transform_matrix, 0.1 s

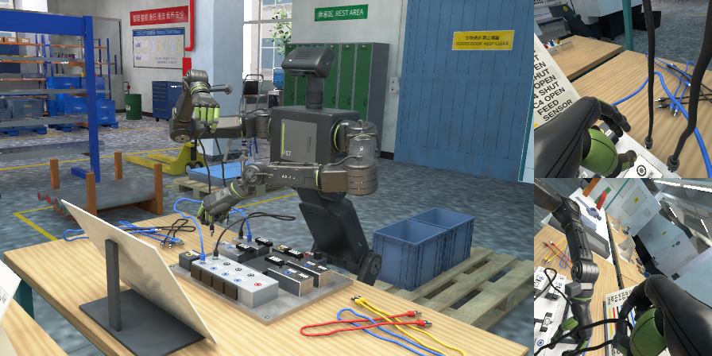R 445 -47 403, 19 26 -95, 33 89 31, 0, tips 17 34 107, 19 50 108, 7 45 63, -10 43 56, -22 42 51. L 460 -11 144, -24 -41 -88, -86 51 0, 27, tips 15 -26 124, 23 -68 125, 6 -68 126, -10 -40 66, -22 -39 60. Base. Camera 1358 1113 612, -69 -69 -23, -71 70 3
right matrix: -0.924 0.333 0.186 0.445 0.373 0.891 0.257 -0.047 -0.080 0.307 -0.948 0.403; gripper: 0.000; thumb: 0.017 0.034 0.107; index: 0.019 0.050 0.108; middle: 0.007 0.045 0.063; ring: -0.010 0.043 0.056; little: -0.022 0.042 0.051
left matrix: -0.450 -0.860 -0.243 0.460 -0.755 0.511 -0.411 -0.011 0.477 -0.002 -0.879 0.144; gripper: 0.027; thumb: 0.015 -0.026 0.124; index: 0.023 -0.068 0.125; middle: 0.006 -0.068 0.126; ring: -0.010 -0.040 0.066; little: -0.022 -0.039 0.060
base: 0.000 0.000 0.000

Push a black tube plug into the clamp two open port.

right matrix: -0.924 0.333 0.186 0.445 0.373 0.891 0.258 -0.047 -0.080 0.308 -0.948 0.403; thumb: 0.018 0.042 0.103; index: 0.021 0.042 0.103; little: -0.021 0.041 0.051
left matrix: -0.455 -0.860 -0.233 0.457 -0.759 0.511 -0.404 -0.015 0.467 -0.007 -0.884 0.127; thumb: 0.015 -0.026 0.125; index: 0.024 -0.067 0.125; middle: 0.006 -0.067 0.126; little: -0.021 -0.039 0.060
